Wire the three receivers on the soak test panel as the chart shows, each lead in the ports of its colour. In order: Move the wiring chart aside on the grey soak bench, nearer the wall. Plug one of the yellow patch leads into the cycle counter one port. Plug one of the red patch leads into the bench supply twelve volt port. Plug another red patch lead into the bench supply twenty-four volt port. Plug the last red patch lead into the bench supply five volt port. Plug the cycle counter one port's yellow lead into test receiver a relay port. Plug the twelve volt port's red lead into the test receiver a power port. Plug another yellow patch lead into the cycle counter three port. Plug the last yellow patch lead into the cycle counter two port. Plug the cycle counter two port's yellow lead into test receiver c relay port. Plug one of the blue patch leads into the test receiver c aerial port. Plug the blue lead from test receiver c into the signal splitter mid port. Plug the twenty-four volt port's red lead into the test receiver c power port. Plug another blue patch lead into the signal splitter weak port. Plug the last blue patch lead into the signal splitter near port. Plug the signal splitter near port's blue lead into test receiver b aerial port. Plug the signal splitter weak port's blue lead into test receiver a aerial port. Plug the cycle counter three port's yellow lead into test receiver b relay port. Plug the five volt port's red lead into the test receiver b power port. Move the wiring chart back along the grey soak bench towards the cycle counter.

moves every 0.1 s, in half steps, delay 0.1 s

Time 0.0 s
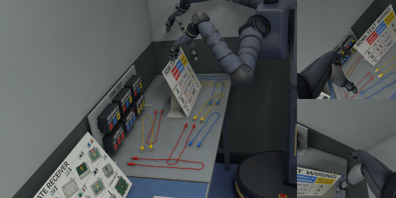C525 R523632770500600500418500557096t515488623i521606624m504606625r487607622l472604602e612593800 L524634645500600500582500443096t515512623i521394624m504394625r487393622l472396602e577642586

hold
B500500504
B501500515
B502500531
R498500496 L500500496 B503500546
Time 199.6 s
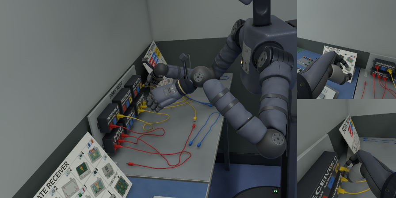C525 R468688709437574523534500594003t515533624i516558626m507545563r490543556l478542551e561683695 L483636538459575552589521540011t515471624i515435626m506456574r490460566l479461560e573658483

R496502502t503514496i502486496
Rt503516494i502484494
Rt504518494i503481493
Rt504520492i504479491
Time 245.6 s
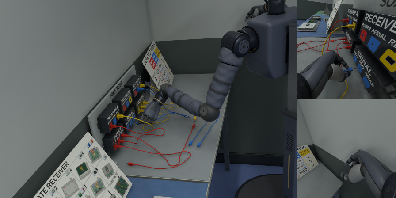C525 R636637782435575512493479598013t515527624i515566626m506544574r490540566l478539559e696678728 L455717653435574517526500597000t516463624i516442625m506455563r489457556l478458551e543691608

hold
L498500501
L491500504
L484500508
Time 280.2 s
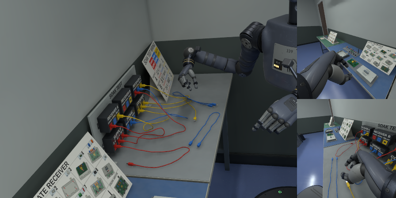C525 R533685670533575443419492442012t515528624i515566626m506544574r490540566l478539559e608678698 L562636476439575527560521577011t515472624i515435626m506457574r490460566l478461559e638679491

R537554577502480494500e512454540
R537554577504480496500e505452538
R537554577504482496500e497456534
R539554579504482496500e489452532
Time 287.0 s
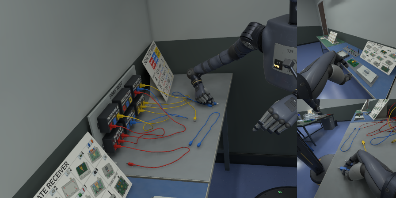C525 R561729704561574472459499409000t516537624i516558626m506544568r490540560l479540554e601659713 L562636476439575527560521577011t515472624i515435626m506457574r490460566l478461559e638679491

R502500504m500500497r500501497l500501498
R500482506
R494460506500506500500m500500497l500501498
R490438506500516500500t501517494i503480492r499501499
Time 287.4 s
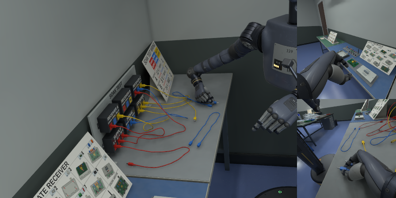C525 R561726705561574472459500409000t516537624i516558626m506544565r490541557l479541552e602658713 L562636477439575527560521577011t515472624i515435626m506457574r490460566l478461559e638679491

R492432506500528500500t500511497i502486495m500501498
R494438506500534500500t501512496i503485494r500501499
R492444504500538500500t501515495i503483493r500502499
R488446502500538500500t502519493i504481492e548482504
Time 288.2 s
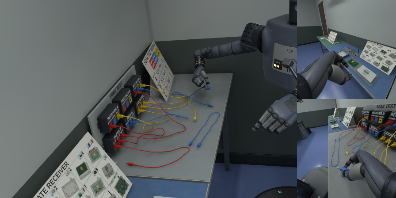C525 R554702705540575447421500439000t516536625i516557626m506545563r490543556l478542551e620653715 L562636476439575527560521577011t515472624i515435626m506457574r490460566l478461559e638679491

R461470482500536498500e521540473
R457476478500538500500t502513496e517542469
R455482476500538502500e515540469
R455488474500538500500
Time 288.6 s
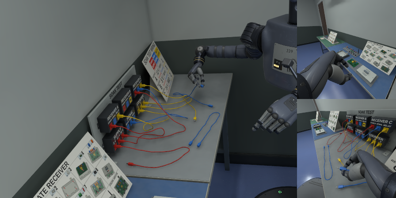C525 R544696700525574438407500463001t516535625i516557626m506545563r490543556l478542551e625661709 L562636476439575527560521577011t515472624i515435626m506457574r490460566l478461559e638679491

R457490472498538500500
R455490472498536500500t502514495i502486495
R455492472500536502500t502517494i503484494
R455492472502538502500t502514495i502486495
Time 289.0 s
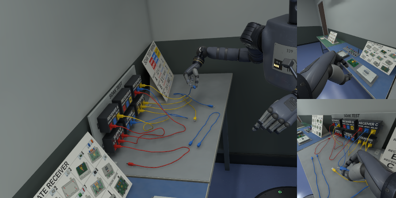C525 R535694695510574433401501486001t516535625i516557626m506545563r490543556l478542551e628666705 L562636476439575527560521577011t515472624i515435626m506457574r490460566l478461559e638679491

R455490470500538500500t502516495i503484494
R455490470500538500500t502519494i503481493
R455492472500538500500t502521492i504479491
R455492470500538500500t503523491i505477490
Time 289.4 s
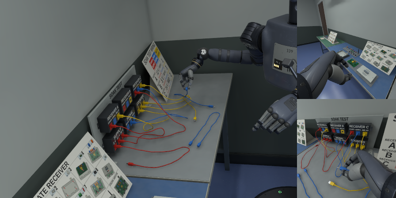C525 R523692688489575434402500518000t517536625i516557626m506545563r490543556l478542551e630669702 L562636476439575527560521577011t515472624i515435626m506457574r490460566l478461559e638679491

R455490470500538502500t503525490i505474488
R455490470500538502500
R455490470500538500500t502523491i504477490
R455492468500538500500t501516495i503483494
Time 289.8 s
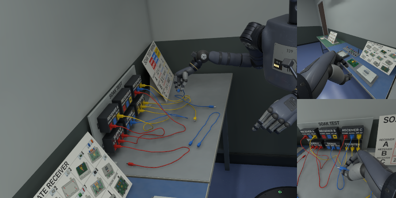C525 R513690682471574440410500544000t517536625i516557626m506545563r490543556l478542551e628672700 L562636476439575527560521577011t515472624i515435626m506457574r490460566l478461559e638679491

R455492468500538500500t501512496i501487495e457542470
R453490470500538500500t501513496i501485495
R453490470500538500500t502512496i502487495
R453492470500538500500
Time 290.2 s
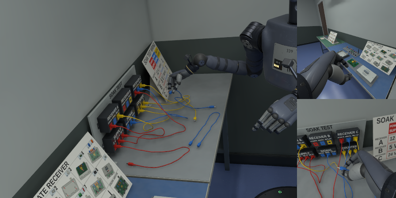C525 R502688676455574450426500567000t517536625i516557626m506545563r490543556l478542551e619681693 L562636476439575527560521577011t515472624i515435626m506457574r490460566l478461559e638679491

R453490470500538500500
R453490470502538500500t501513496
R453492468502538500500t501515495i502485494
R451494470500538500500t501513496i502487495e420520443
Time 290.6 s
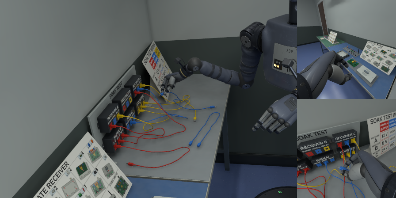C525 R493686670445574462444500583001t517536625i516557626m506545563r490543556l478542551e604690681 L562636476439575527560521577011t515472624i515435626m506457574r490460566l478461559e638679491

R451500472500538500500e422514443
R451506474500538500500i502487496e426510439
R451514476500536500500
R451522480502536500500
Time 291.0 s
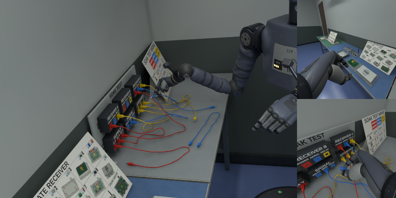C525 R482686665436574479469501595001t517536625i516557626m506545563r490543556l478542551e587694668 L562636476439575527560521577011t515472624i515435626m506457574r490460566l478461559e638679491

R455530484502538500500
R460536490500538500500
R464544495500538500500
R468548499500536500500
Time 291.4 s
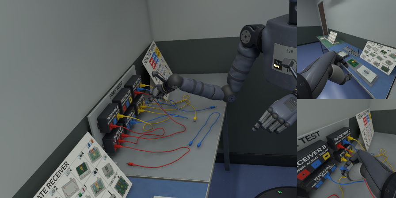C525 R471693662433574500500500600001t517536625i516558626m506545563r490543556l478542551e576693655 L562636476439575527560521577011t515472624i515435626m506457574r490460566l478461559e638679491

R472550501500536500500t501515495i503484494e460484460
R474550503500538500500t501512496i503486495e456480462
R474552505500532500500t501513496i503485495
R474554505500520500500
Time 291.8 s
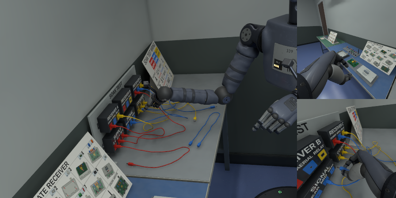C525 R466703663435574516524500597000t517536625i517557626m506545563r490543556l478542551e567690645 L562636476439575527560521577011t515472624i515435626m506457574r490460566l478461559e638679491

R476550507500510500500
R480544507t501516494i501483493
R484534507500502500500t502519493i502481492
R488522504t502516494i503483493
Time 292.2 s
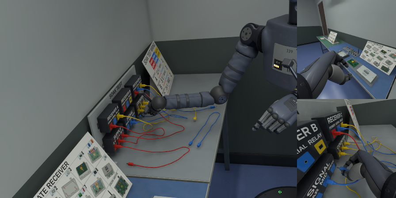C525 R460715664437574523534500594000t517536625i516557626m506545563r490543556l478542551e561687641 L562636476439575527560521577011t515472624i515435626m506457574r490460566l478461559e638679491

R494512502t501514496i502486495
Rt501512496i501487495
hold
R500500500
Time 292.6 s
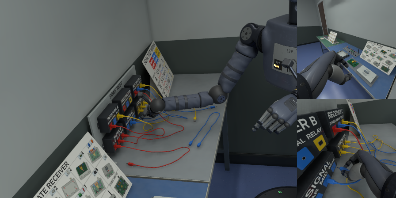C525 R459717665437574523534500594001t517535625i516557626m506545563r490543556l478542551e560686641 L562636476439575527560521577011t515472624i515435626m506457574r490460566l478461559e638679491

hold
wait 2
R492498502
R486496505
R484496505
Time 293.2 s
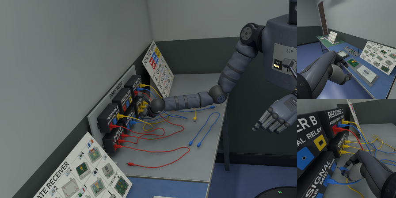C525 R458717665437574523534500594001t517535625i516557626m506545563r490543556l478542551e559686641 L562636476439575527560521577011t515472624i515435626m506457574r490460566l478461559e638679491

R488498502
R492500502
R494500502
R494498502
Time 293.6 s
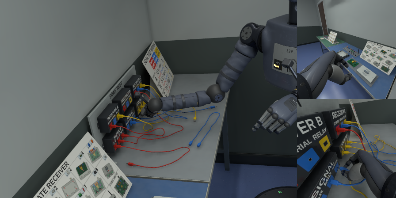C525 R456717666437574523534500594001t517535625i516557626m506545563r490543556l478542551e557684641 L562636476439575527560521577011t515472624i515435626m506457574r490460566l478461559e638679491

R494498502
hold
Rt502514496i502486495
Rt502517495i503484494
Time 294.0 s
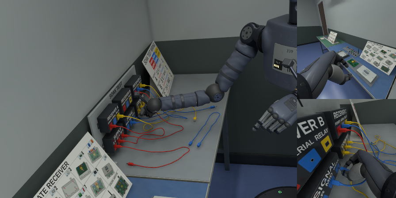C525 R455716666437574523534500594001t517535625i516557626m506545563r490543556l478542551e556683641 L562636476439575527560521577011t515472624i515435626m506457574r490460566l478461559e638679491

Rt502519493i503481492
Rt503522491i504478490
R498502502498498500500t504524490i505476489
R496504504t504525489i505475488
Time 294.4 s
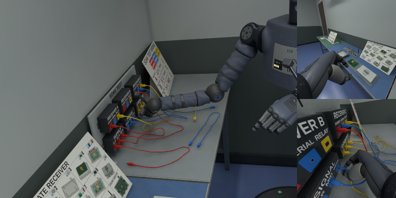C525 R455716666437574523534500594000t517536625i516557626m506545563r490543556l478542551e556683641 L562636476439575527560521577011t515472624i515435626m506457574r490460566l478461559e638679491

R492504504t503525490
R490502504
R488500504500502500500
R488502502498504500500
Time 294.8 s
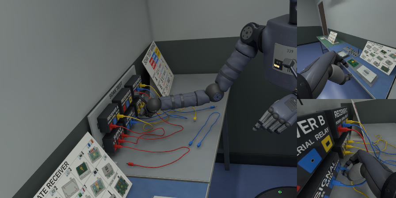C525 R454717667437574522534501594000t516536625i516557626m506545563r490543556l478542551e555683641 L562636476439575527560521577011t515472624i515435626m506457574r490460566l478461559e638679491

hold
hold
R492502502500500502500
hold
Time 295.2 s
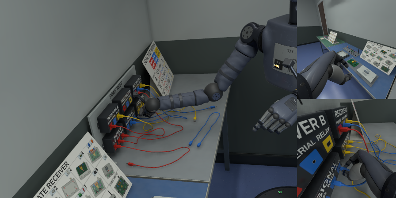C525 R453717667437575522535501594000t515536624i516557626m506545563r490543556l478542551e554682641 L563636476439575527560521577011t515472624i515435626m506457574r490460566l478461559e638679491

hold
R490502502500502500500t506528488i506471486
R486502503498504500500t506530486i506469484
R486500505498500502500t507531486
